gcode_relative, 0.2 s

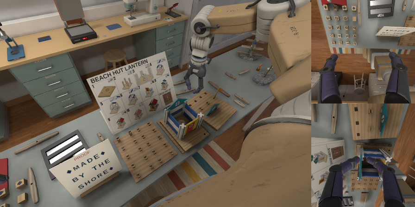R 386 -513 188, -3 1 -100, -100 3 3, 15, tips 0 -16 146, 0 16 146. L 346 222 344, 0 0 -100, 0 -100 0, 126, tips 0 75 146, 0 -74 147. Base. Head -38 48. Camera 79 -50 678, 52 -41 -75, -62 -79 0

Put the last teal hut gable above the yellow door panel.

T1 G91 G1 X-17.0 Y-35.5 Z-17.1 A0.0 B-0.6 C1.8 S15.0
T2 G91 G1 X0.1 Y-0.3 Z0.0
